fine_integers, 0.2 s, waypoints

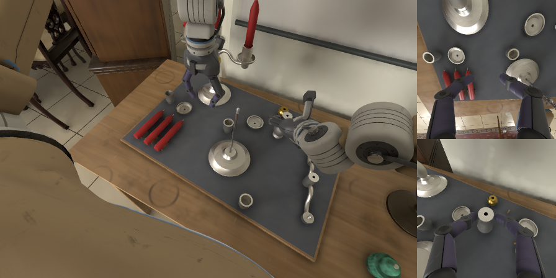R 506 46 99, 71 35 -62, 44 -90 0, 31, tips 0 -25 146, 0 23 146. L 410 271 140, 0 0 -100, 0 -100 0, 46, tips 0 32 146, 0 -31 146. Base. Head 33 56. Camera 86 40 527, 47 30 -83, 54 -84 0
50612,4636,9916,-25913,-6032,-12628,3053,0,-2452,14574,0,2260,14649,41043,27060,13959,31414,3,-43,4643,0,3217,14568,0,-3086,14640,0,0,0,5756,9745

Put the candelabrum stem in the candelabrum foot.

50613,4617,9939,-25844,-5972,-12585,2226,0,-2043,14574,0,1753,14650,41045,27063,13957,31425,1,-28,4701,0,3244,14573,0,-3124,14646,0,0,0,5734,9743
